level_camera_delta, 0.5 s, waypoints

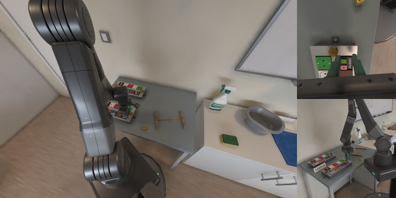R -148 662 410, 0 100 0, -23 0 -97, 27. Base. Head -43 50. Camera 737, 0 76 64, 100 0 0

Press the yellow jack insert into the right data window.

R593510443500481500504 B500500500
